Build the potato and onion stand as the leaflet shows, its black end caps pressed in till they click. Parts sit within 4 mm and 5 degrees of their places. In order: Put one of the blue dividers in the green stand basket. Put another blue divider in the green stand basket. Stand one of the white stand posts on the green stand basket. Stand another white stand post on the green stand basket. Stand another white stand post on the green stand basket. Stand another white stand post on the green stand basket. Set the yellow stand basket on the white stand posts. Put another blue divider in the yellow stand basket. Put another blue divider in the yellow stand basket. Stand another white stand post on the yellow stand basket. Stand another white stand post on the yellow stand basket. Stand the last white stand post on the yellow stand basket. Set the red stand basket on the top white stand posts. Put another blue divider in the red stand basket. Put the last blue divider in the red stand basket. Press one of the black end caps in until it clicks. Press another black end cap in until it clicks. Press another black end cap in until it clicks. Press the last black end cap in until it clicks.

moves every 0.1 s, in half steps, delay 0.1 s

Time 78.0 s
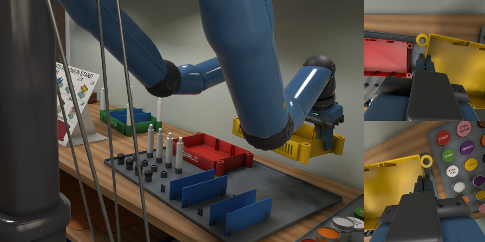C515 R606579514529594519555500417007e546545439 L572579564528594519555501416007e492537508

R500492500
L499498499
R497498500
hold
B500503500
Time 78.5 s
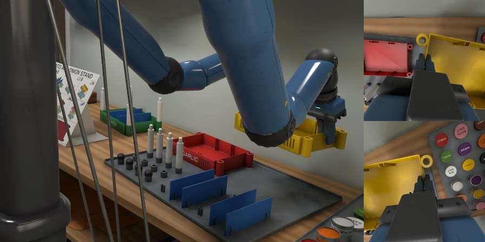C515 R606577514529594519555500416007e546545440 L573577564529594519555501416007e492536508

B500508500
B501515500
B501520501
B501526501
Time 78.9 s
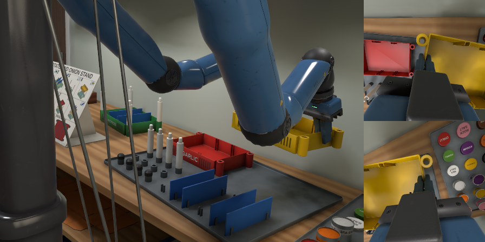C515 R603577518529594519555501417007e542545444 L569577568528594520555501417007e488536512

B501531500
B501536500
B501540501
B501545501
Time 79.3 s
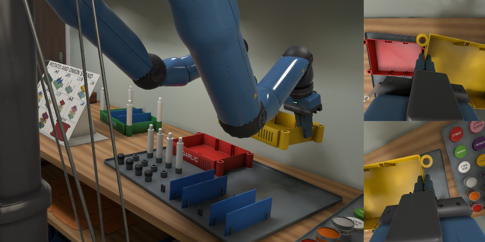C515 R592577530529594519555500417007e531545456 L558577580528594519555501417007e477536524

B502550500
B502554501
B502557501
B502559501
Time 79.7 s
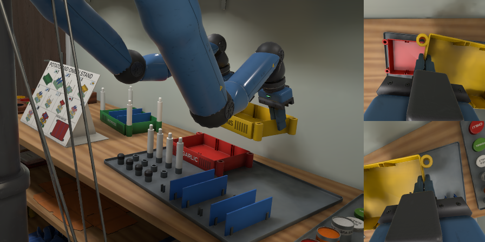C515 R575577547529594519555500417007e515545473 L542577598528594520555501417007e461536541

B502562501
B502564501
B503565501
B503566501
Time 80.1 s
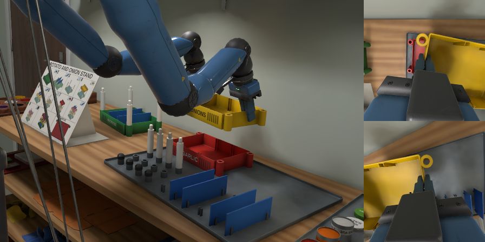C515 R555577568529594519556500417007e496545494 L522577619528594520556501417007e441536562

B502566501
B502566501
B502566501
B502565501
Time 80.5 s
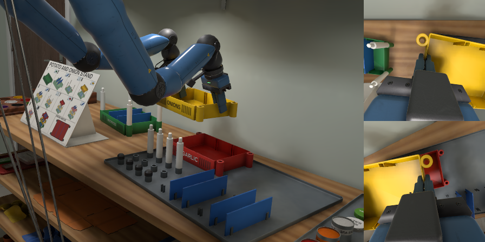C515 R535577591529594519556500417007e475545516 L501577641528594520556500417007e420536583

B502563501
B503561501
B502558500
B502555501
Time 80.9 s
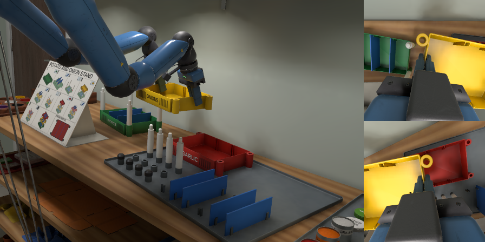C515 R515577611529594519556500417007e456545535 L481577661528594520556500417007e401536603

B502551501
B502548501
B501543500
B501539500
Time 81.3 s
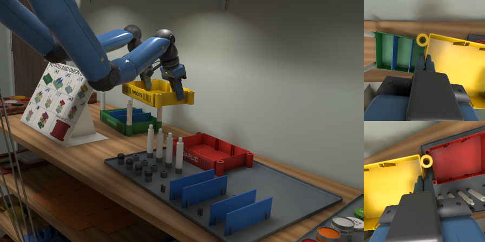C515 R500577627529594519556500417007e441545551 L466577677528594520556500417007e386536618

B501534501
B501528501
B501523500
B501518500
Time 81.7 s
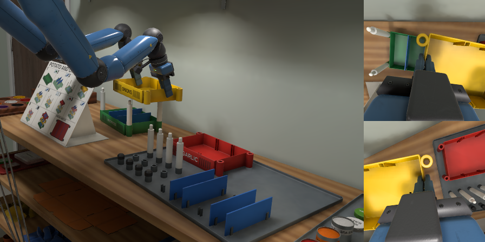C515 R491577636529594519556500417007e432545561 L457577686528594520556500417007e377536628

B500512500
hold
hold
hold
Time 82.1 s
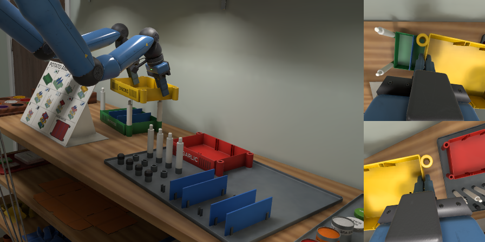C515 R489577639529594519556500417007e430545563 L455577688528594520556500417007e375536630

hold
hold
hold
hold
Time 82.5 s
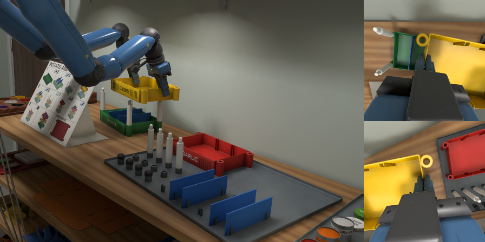C515 R489577638528594520556500417007e430545563 L455577688528594520556501417007e375536630

hold
hold
hold
R493500510 L493500510
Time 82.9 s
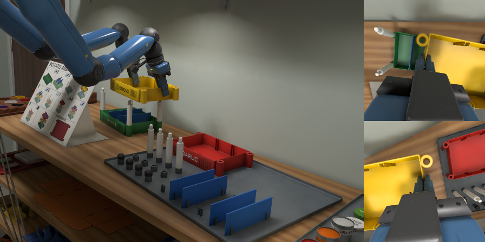C515 R489577638528594520556500417007e430545563 L455577688528594520556500417007e375536630

R484502526 L484502526
R471504547 L471504547
R462506563500500500500 L463506564
R459506569 L459506569
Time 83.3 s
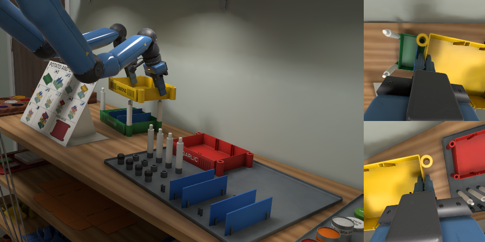C515 R484578648528594519556500417007e429542569 L450578697528594520556500417007e373535635

R459504569 L459504569
R459504566 L460506567
R462504563 L462504563
R470502549 L470502549
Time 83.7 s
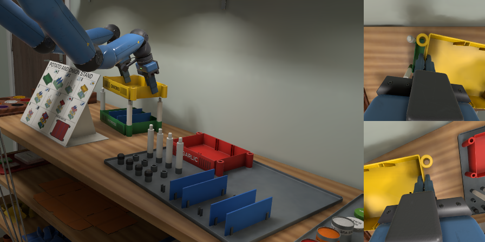C515 R475580663528594519556500417007e426534579 L441580713528594519556500417007e370530643

R478500532 L479502533
R489500514 L489500514
hold
hold
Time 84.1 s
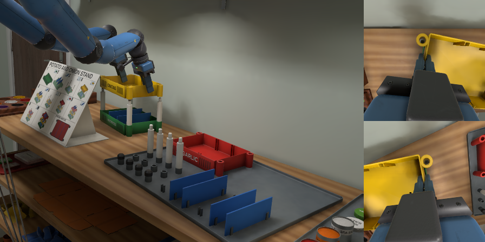C515 R472581667528594519556500417007e426530582 L438581717528594520556500417007e369529646

hold
hold
hold
L499498501
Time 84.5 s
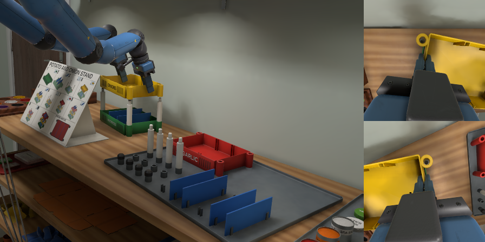C515 R472581667528594520556500417007e426530582 L438580717528594520556500417007e369529645

hold
hold
hold
R500500497 L499498499
R500502497 L499502499
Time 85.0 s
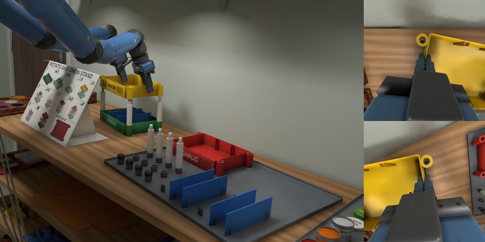C515 R472581667528594520556500417007e426530582 L438580717528594520556500417007e369529645

R501506499 L499506499
R501508499 L497508500
R500508497 L497508500
R500510497 L499510499
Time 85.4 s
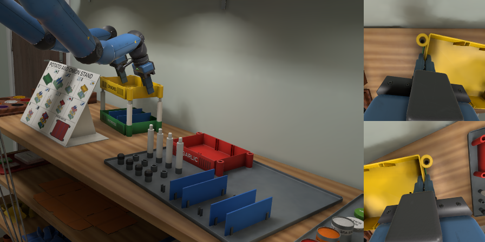C515 R472582667528594520556500417007e426531581 L438582717528594520557500418007e369529645

R500510497 L499510499
R499508499 L497508500
R499508499 L497508500
R499510499 L497510500
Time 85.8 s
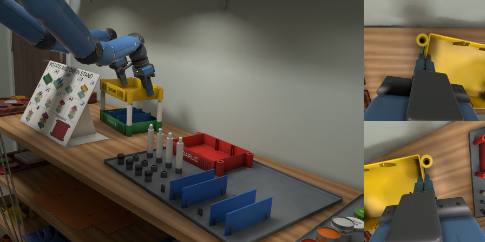C515 R472585667528594520556500417007e426531581 L438585717528594520556500417007e369529645

R500508497 L499508499
R501504499 L500506500
R501502499
hold
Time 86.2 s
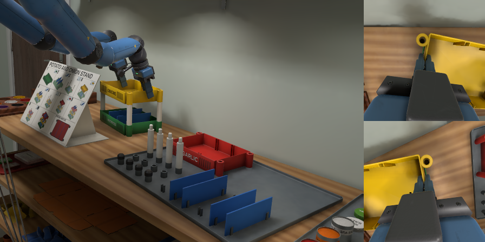C515 R472587667528594520556500417007e426530582 L438587717528594520556500417007e369529645

hold
R499500499500500500523 L497500500500500500523
hold
hold
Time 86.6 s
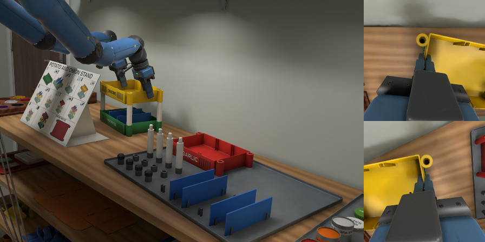C515 R472587667528594519556500417014e426531581 L438587717528594520557500418014e369529645

hold
R500500500 L501500499
hold
R500488500 L501488499
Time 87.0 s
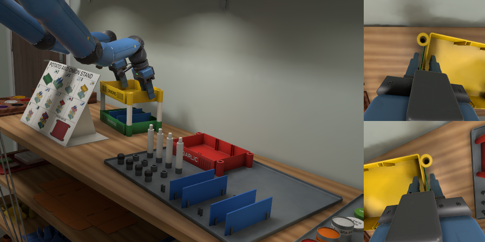C515 R472587667528594520556500417030e426531581 L438587717528594520556500417030e369529645

R500470500 L500470500
R500454497 L500456494
R497448492500500500497 L498448487500500500497
R495452476499498501500 L501452465
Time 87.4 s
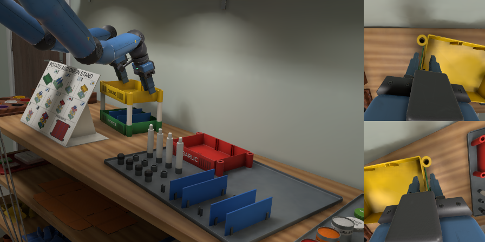C515 R472578666528594520556500417030e426531581 L438578716528594520557500418030e369530645

R492464456499496501497 L503462433499496501500
R490474441500496500500 L504474409
R489482434499496499500 L505482397500496500500
R487486430499494499500 L503486392500494500500
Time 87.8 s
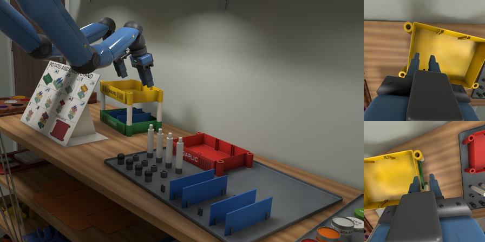C515 R470572655527594520559500419027e424540573 L439572698528594521559500419027e367540634

R487488430500494500500 L503488392499494501500
R489488431500496500500 L504488395499496501500
R487488432497496500500 L504488395499496501500
R489490442497496500500 L504490407497496500500
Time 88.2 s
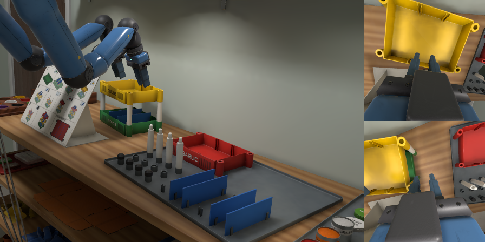C515 R467569640527594522562500422027e421549562 L439568675527594522562501422027e365548621

R492494456500496500500 L503494431
R495498473 L501498459500498500500
R498500490 L501500484
hold
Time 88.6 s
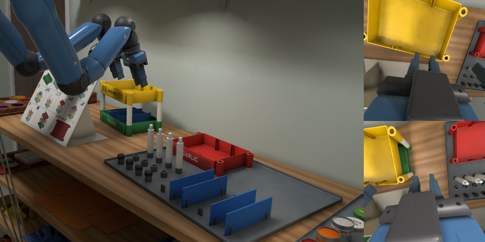C515 R466568633527594523564500423027e420552558 L440567665527594522564500423027e364551616

hold
hold
L499498499
hold
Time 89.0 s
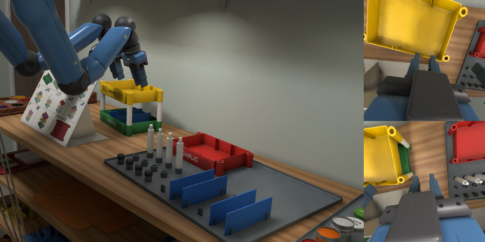C515 R466568633527594522564500423027e420552558 L440568665527594522564500423027e364550616

B499498500
B498495500
B496490500
B494486500
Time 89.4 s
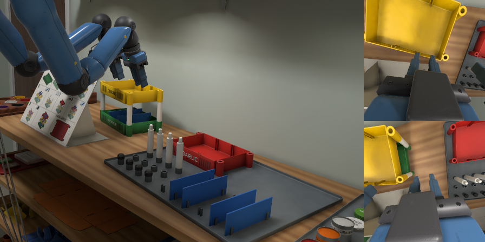C515 R467568632527594522564500423027e421552556 L440568663527594522564500423027e365550614

B493483500
B492479500
B490475501
B488472501
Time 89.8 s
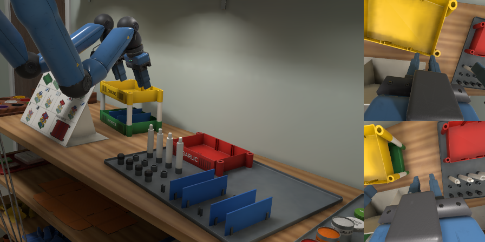C515 R471568622527594522564500423027e425552547 L445568654527594522564500423027e369550605

B487469500
R500498497 B486466500
B485463500
B484460500
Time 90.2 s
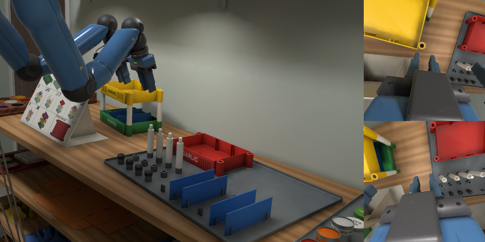C515 R478568608527594522564500423027e431552532 L451568639527594522564500423027e375551590

B483457500
B482455500
B481453501
B480452501
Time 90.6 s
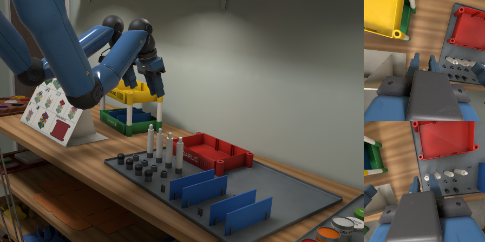C515 R486568588527594522564500423027e440552512 L460568620526594522564500423027e384551570

B480450500
B479449500
B479448501
B479448500
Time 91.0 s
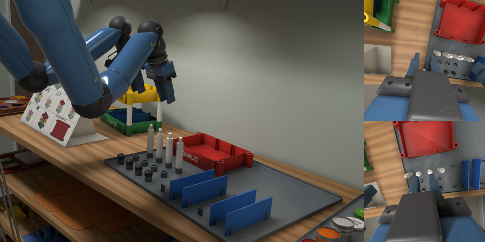C515 R496568566526594522564500423027e450552490 L469568597526594522564500423027e394551548

B479448500
B478448500
B479448501
B479448501
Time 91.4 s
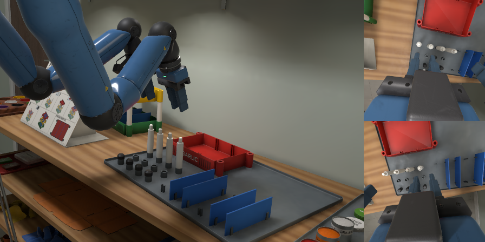C515 R506568543526594522564500423027e460552467 L479568574526594522564500423027e404551525

B480450500
B480451500
B481453500
B481454500
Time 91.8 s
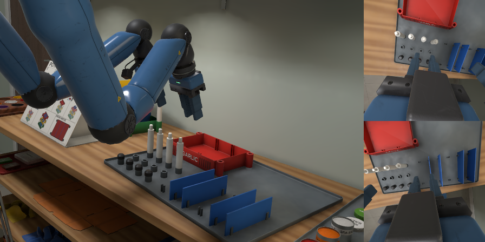C515 R516568521526594522564500423027e470552446 L489568553526594522564500423027e414551503

B482457500
B483459501
B484461501
B486464500
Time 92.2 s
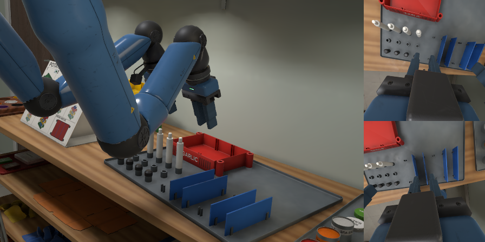C515 R524568503526594522564500423027e478552427 L497567534526594522564500423027e422551485

B487468500
B488471500
B489474500
B491477500
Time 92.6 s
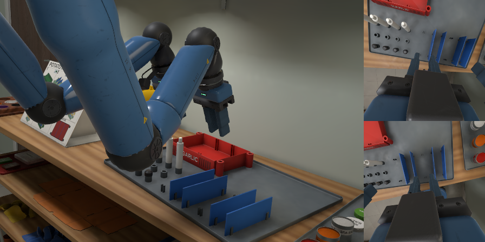C515 R530568490526594522564500423027e484552414 L503568521526594522564500423027e427551472

B492481500
B494485500
B495488500
B497492500
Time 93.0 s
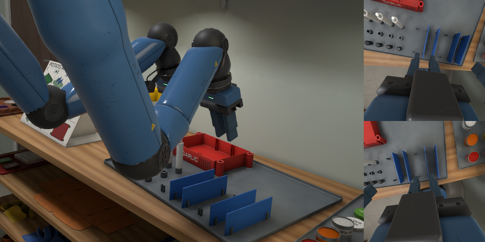C515 R533568483526594522564500423027e487552407 L506567514526594522564500423027e431550465

hold
hold
hold
hold
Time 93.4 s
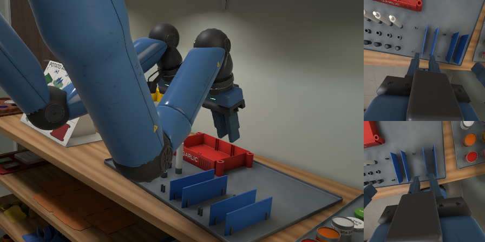C515 R533568482526594522564500423027e487552407 L506568514526594522564500423027e431551464

hold
hold
R503522497 L504520499
R504548501 L504548501
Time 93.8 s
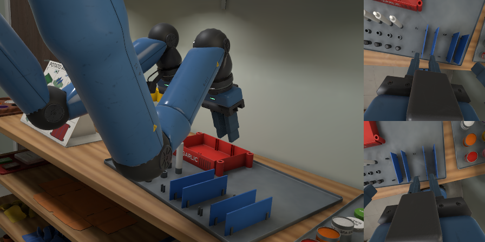C515 R534570482526594522564500423027e487552406 L507569514526594522564500423027e431551464

R507576504500502500500 L507578504
R507598504 L511600506500502500500
R509608503500502500500 L514610505
R510606501 L513606504
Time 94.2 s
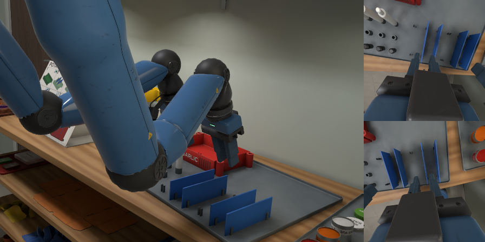C515 R535590483526594521563500423027e485555401 L509590515526594522563500423027e427553462

R510584501 L509584503
R506558500 L507558501
R501528501 L503528500
R500508500 L500506500
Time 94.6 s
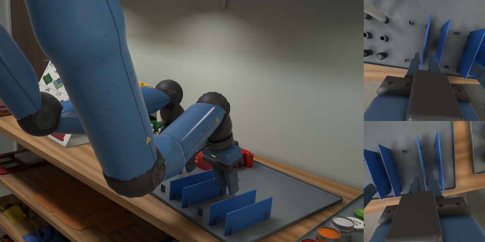C515 R537604483526594521563500422027e485556400 L511604515526594522563500423027e427553462

hold
R499498499500502500500 L500500500500502500500
L500500500
hold
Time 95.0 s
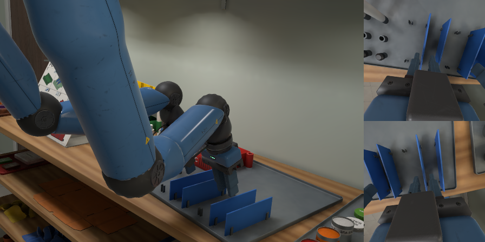C515 R536604483527594521563500422027e485556400 L511604515526594522563500422027e427553462

R501502501 L500500500
R504512504 L503510503
R507524507 L506522508499500499500
R510540513500498500500 L510540513
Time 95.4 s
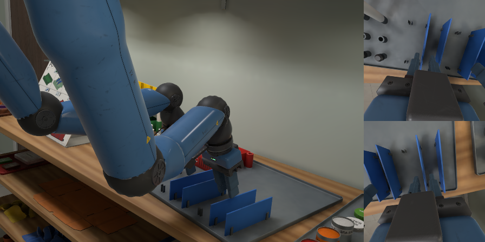C515 R537606484527594521563500422027e485555401 L511606516527594521563500422027e428553462

R514552517 L514552514
R514546514 L513546513
R509530508 L510530510
R503514503 L503514503
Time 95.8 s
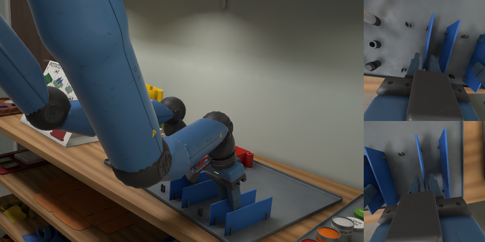C515 R540616487526594521563500422027e488553404 L514616519527594521562500422027e431550465

hold
hold
R499498499500500500473 L500498500501500499473
hold
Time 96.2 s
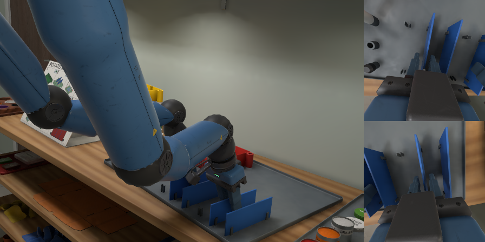C515 R540616487526594521563500422027e488553404 L514616519527594521562500422027e431550465

hold
hold
hold
hold
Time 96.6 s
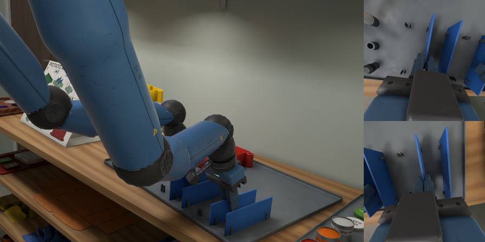C515 R540616487526594521563500422007e488553404 L514617519527594521562500422008e431550465

hold
hold
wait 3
R500486500 L500486497
R500472500 L500472497
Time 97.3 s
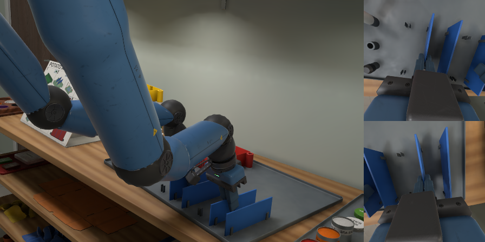C515 R540615487526594521563500422007e488553404 L514615519527594522562500422007e431551465

R499456499 L500456500
R500446500 L500446500
R503448506500502500500 L504448504
R506452514 L510452507499502501500
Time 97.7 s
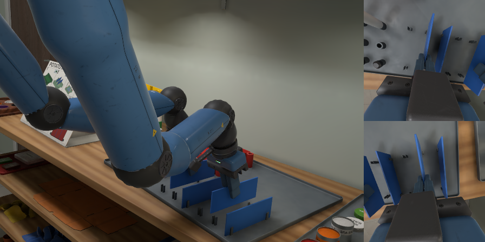C515 R540605488527594521563500422007e488553405 L515605520528594522562500422007e431551465

R512436525500502500500 L520436514499504501500
R516418532500504500500 L529418519500504500500
R517408537500506500500 L530408521500504500500
R517406537500506500500 L529406519501504501500
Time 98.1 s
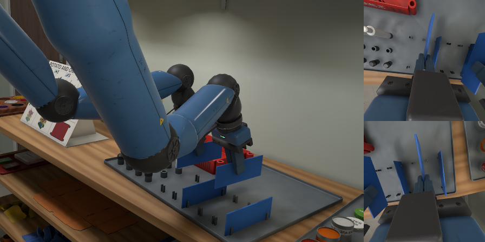C515 R544588495527594521560500420007e491547412 L520588523528594520560499420007e437545469

R516406535500504500500 L529404519501504501500
R516410532500504500500 L529410517500504500500
R513430527500504500500 L523430514
R507454518 L514454511500502500500
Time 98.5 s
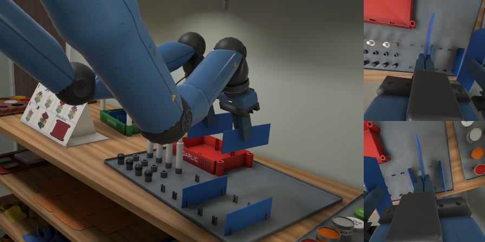C515 R547570502528594520558500418007e496538422 L526570527528594520558500419007e445536474

R503476508 L506476506
hold
hold
hold
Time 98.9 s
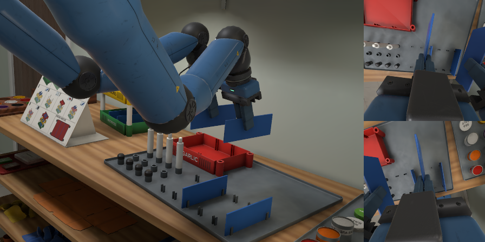C515 R547567503528594520558500418007e497536423 L527567528528594520558500418007e446535475

B500501500
B502505500
B504511500
B505516500
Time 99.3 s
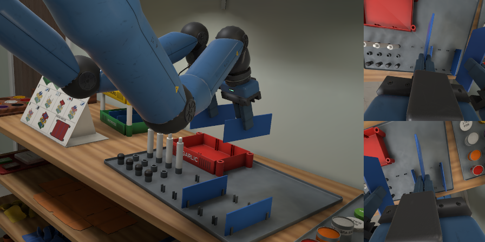C515 R547567504528594520558501418007e496536425 L526566529528594520558500418007e445535477

B507522500
B509527500
B510532500
B511537500
